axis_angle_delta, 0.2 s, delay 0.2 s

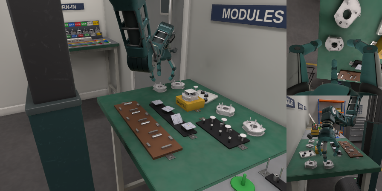R 385 330 71, -1 0 -100, -30 -95 1, 77, tips 0 -47 152, 41 24 152, -41 24 152. Base. Camera -110 -551 429, 37 83 -42, 91 -42 -2

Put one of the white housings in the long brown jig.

position: -0.1 -0.1 -0.4; rotation: 0.02 -0.17 -0.98 2.2; gripper: 7.8; thumb: 0.0 0.0 0.0; index: 0.0 0.0 0.0; middle: 0.0 0.0 0.0
base: 0.0 0.0 0.0
